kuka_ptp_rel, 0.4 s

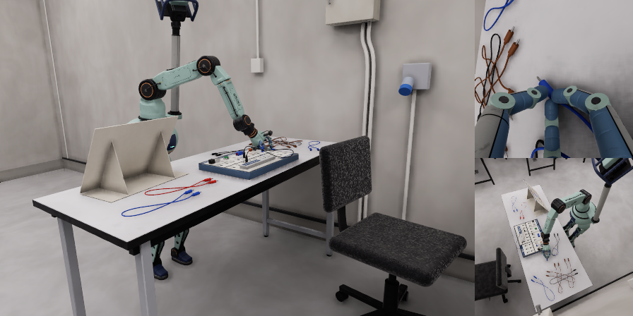R joints -19 59 90 101 35 32, 525 358 765, 20 70 -68, -20 -65 -73, 5, tips 0 -17 147, 8 1 142, -7 1 142. Torso joints 277. Base. Camera 1603 -1239 1174, -62 75 -23, 78 63 -3

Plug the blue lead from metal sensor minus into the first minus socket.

PTP_REL {A1 0.09, A2 -2.82, A3 1.44, A4 -2.23, A5 0.00, A6 0.27}
GRIP(0.0)
